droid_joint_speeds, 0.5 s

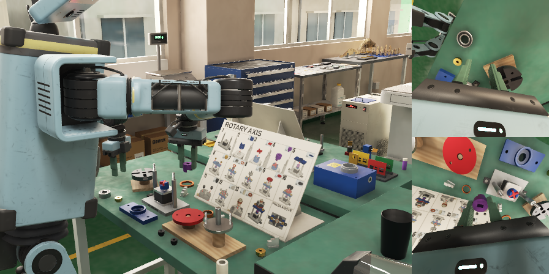R joints 96 33 -100 111 82 -79 49, 394 -114 175, 0 2 -100, -51 86 1, 30. L joints 67 50 -85 125 60 -85 10, 314 198 88, -1 -1 -100, 91 42 -1, 40. Torso joints 506. Base. Camera -389 -1135 643, 62 73 -28, 76 -65 -2

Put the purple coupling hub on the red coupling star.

[-0.10, -0.57, 0.01, -0.29, -0.06, -0.01, 0.50, 1.00, 0.00, 0.00, 0.00, 0.00, 0.00, 0.00, 0.00, 0.64, 0.000, 0.000, 0.000, 0.000]
